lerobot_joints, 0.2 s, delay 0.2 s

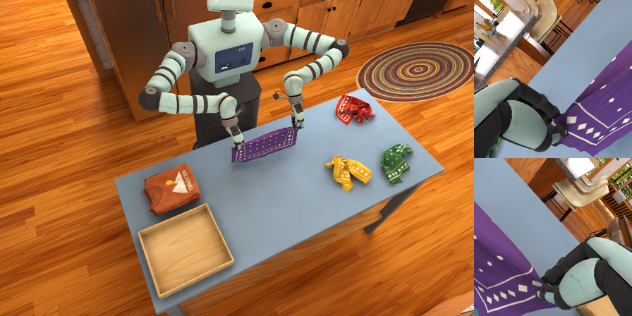R joints 87 65 -82 126 78 -87 114, 467 -149 1007, 0 0 -100, 100 1 0, 0, tips 13 30 105, 17 42 105, 5 41 105. L joints 81 62 -74 127 80 -96 116, 463 140 1006, 0 0 -100, -100 -1 0, 0, tips 14 -34 103, 17 -46 104, 4 -47 104. Torso joints 277. Base. Camera 1184 -519 2098, -50 26 -82, 42 91 3
{"right_j1.pos": 87.1, "right_j2.pos": 65.2, "right_j3.pos": -81.6, "right_j4.pos": 126.2, "right_j5.pos": 77.8, "right_j6.pos": -87.5, "right_j7.pos": 113.6, "right_grip.pos": 0, "right_thumb_x.pos": 13.0, "right_thumb_y.pos": 30.1, "right_thumb_z.pos": 104.6, "right_index_x.pos": 17.0, "right_index_y.pos": 41.5, "right_index_z.pos": 105.3, "right_middle_x.pos": 4.8, "right_middle_y.pos": 41.4, "right_middle_z.pos": 105.5, "left_j1.pos": 81.3, "left_j2.pos": 62.3, "left_j3.pos": -74.4, "left_j4.pos": 126.5, "left_j5.pos": 79.6, "left_j6.pos": -95.7, "left_j7.pos": 116.5, "left_grip.pos": 0, "left_thumb_x.pos": 13.8, "left_thumb_y.pos": -34.0, "left_thumb_z.pos": 103.0, "left_index_x.pos": 17.5, "left_index_y.pos": -46.2, "left_index_z.pos": 104.3, "left_middle_x.pos": 3.8, "left_middle_y.pos": -46.6, "left_middle_z.pos": 103.9, "t1.pos": 276.5, "forward.pos": 0.0, "left.pos": 0.0, "turn_left.pos": 0.0}

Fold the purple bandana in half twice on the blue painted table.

{"right_j1.pos": 87.0, "right_j2.pos": 65.2, "right_j3.pos": -81.6, "right_j4.pos": 126.2, "right_j5.pos": 77.8, "right_j6.pos": -87.4, "right_j7.pos": 113.5, "right_grip.pos": 0, "right_thumb_x.pos": 14.9, "right_thumb_y.pos": 51.4, "right_thumb_z.pos": 96.1, "right_index_x.pos": 16.2, "right_index_y.pos": 26.3, "right_index_z.pos": 98.3, "right_middle_x.pos": 4.3, "right_middle_y.pos": 34.2, "right_middle_z.pos": 101.6, "left_j1.pos": 81.3, "left_j2.pos": 62.4, "left_j3.pos": -74.4, "left_j4.pos": 126.5, "left_j5.pos": 79.7, "left_j6.pos": -95.7, "left_j7.pos": 116.4, "left_grip.pos": 0, "left_thumb_x.pos": 14.6, "left_thumb_y.pos": -49.3, "left_thumb_z.pos": 96.3, "left_index_x.pos": 17.0, "left_index_y.pos": -36.0, "left_index_z.pos": 100.1, "left_middle_x.pos": 3.9, "left_middle_y.pos": -43.3, "left_middle_z.pos": 102.4, "t1.pos": 276.5, "forward.pos": 0.0, "left.pos": -0.1, "turn_left.pos": 0.0}
